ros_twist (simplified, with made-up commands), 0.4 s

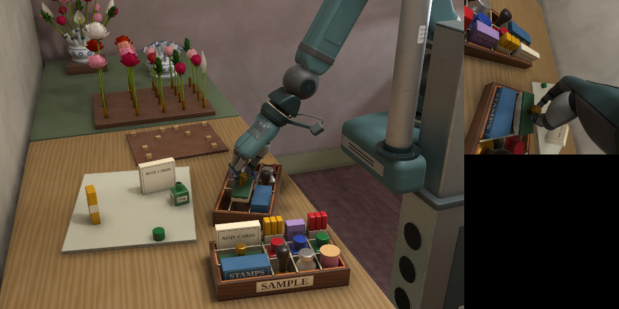R 71 467 109, 35 16 -92, -45 89 -2, 6, tips 16 32 124, 16 63 125, 7 44 66. Base. Camera -868 775 637, 86 -26 -44, -30 -95 -2

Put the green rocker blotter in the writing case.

twist: {linear: {x: -0.003, y: -0.001, z: -0.023}, angular: {x: 0.00, y: 0.00, z: 0.00}}
gripper: {position: 0.000}
thumb: {thumb_x: 0.000, thumb_y: 0.000, thumb_z: 0.000}
index: {index_x: 0.000, index_y: 0.000, index_z: 0.000}
middle: {middle_x: 0.000, middle_y: 0.000, middle_z: 0.000}
cmd_vel: {linear: {x: 0.000, y: 0.000}, angular: {z: 0.000}}
